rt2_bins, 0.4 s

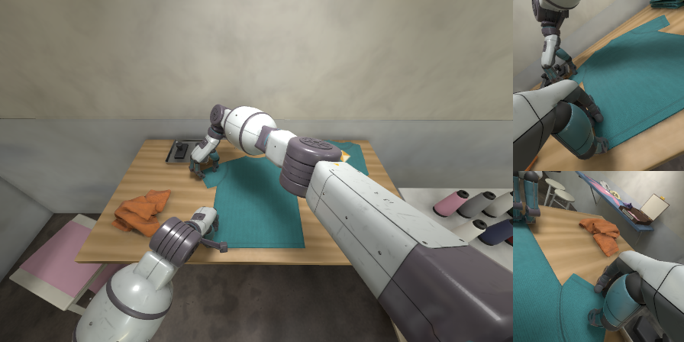R 774 213 22, 0 0 -100, -51 86 0, 34, tips 21 30 154, 30 85 155, 6 85 154. L 482 153 22, 0 0 -100, -100 0 0, 32, tips 21 -32 154, 30 -84 155, 6 -84 154. Base. Head 0 48. Camera 188 0 672, 67 0 -74, 0 -100 0

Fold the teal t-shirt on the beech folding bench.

0 130 125 128 128 128 128 219 128 133 128 128 123 128 128 123 128 131 128 128 128 128 128 222 128 124 128 128 133 128 128 133 128 128 128 128 128 128
